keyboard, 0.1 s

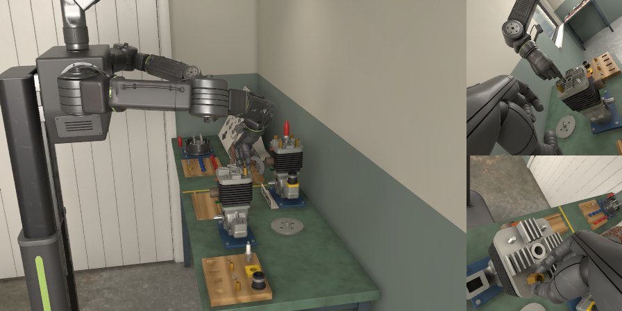R 29 539 1394, 13 97 -21, -56 25 79, 1, tips 11 29 105, 15 49 105, 6 36 59, -8 34 52, -17 33 47. L -83 463 1632, 17 95 -26, -51 31 80, 18, tips 14 -18 90, 14 -60 91, 5 -36 62, -8 -34 55, -18 -32 50. Base. Camera 776, -1 34 94, 100 2 0

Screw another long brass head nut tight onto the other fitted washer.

R> d1 e12 x1 thumb 1 0 0 middle 0 0 -1 little 0 0 -1
